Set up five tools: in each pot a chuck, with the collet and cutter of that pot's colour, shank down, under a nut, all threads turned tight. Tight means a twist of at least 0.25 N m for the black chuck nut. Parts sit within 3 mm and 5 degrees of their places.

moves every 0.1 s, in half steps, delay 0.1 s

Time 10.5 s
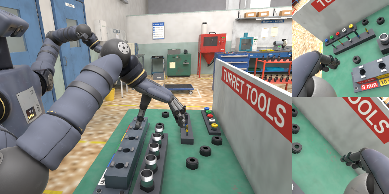C517 R505557373500600500599500512096t515488623i521606624m504606625r487607622l472604602e446549310 L449538489500600500401500488096t515512623i521394624m504394625r487393622l472396602e363495539

hold
R500496500 L500496500
R500486500e500486500 L500486500e500486500
R500472500e500472500 L500472500e500470500
R500460500e500460500 L498460500e500460500
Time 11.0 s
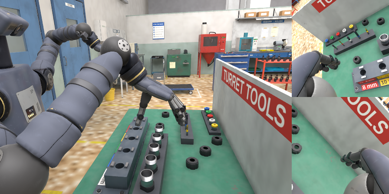C517 R505555373500600500599500512096t515488623i521606624m504606625r487607622l472604602e446548310 L449536489500600500401500488096t515512623i521394624m504394625r487393622l472396602e363494539

R498452500e502454502 L498450500e500456498
R498448500e502452502 L500446500e500454498
R500450500e502454502 L500450500e500454498
R500454500e500456500 L500458500e500456500
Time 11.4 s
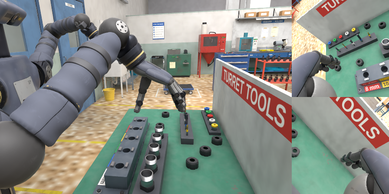C517 R504545373500600500599500512096t515488623i521606624m504606625r487607622l472604602e446539310 L449525489500600500401500488096t515512623i521394624m504394625r487393622l472396602e363485539

R500458500e500456500 L500460500e500458500
R500460500e500458498 L500460500e500460500
R500460500e500460500 L500460500e500460500
R500458500e500460500 L500458500e500460500
